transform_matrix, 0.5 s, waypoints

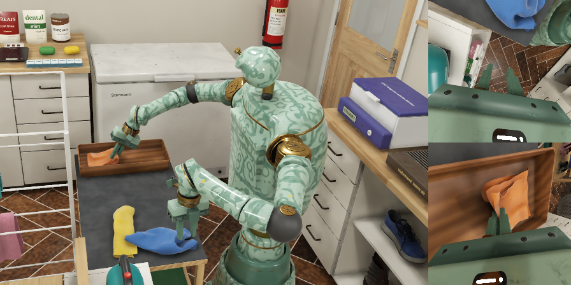R 541 -377 34, 50 1 -87, 87 1 50, 3. L 402 296 169, 0 0 -100, -98 -17 0, 31. Base. Camera 712 1371 1132, -28 -82 -50, -96 28 8
right matrix: -0.013 0.867 0.497 0.541 1.000 0.011 0.008 -0.377 0.001 0.497 -0.867 0.034; gripper: 0.003
left matrix: 0.173 -0.985 -0.003 0.402 -0.985 -0.173 -0.002 0.296 0.002 0.004 -1.000 0.169; gripper: 0.031
base: 0.000 0.000 0.000

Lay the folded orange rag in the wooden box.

right matrix: -0.012 0.867 0.498 0.540 1.000 0.010 0.008 -0.377 0.002 0.498 -0.867 0.035; gripper: 0.024
left matrix: 0.173 -0.985 -0.003 0.402 -0.985 -0.173 -0.003 0.296 0.002 0.004 -1.000 0.169
